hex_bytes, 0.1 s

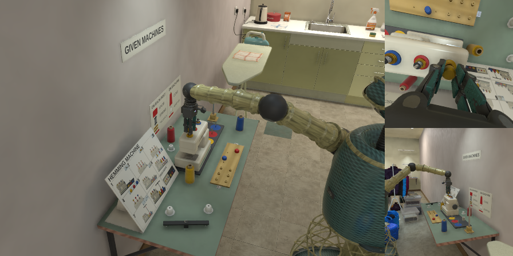R 1 921 1449, -1 100 0, -45 0 -90, 25. Base. Camera 1933, 1 54 84, 100 -2 0

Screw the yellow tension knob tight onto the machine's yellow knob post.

8008008007FD7FB80AAA5800800800
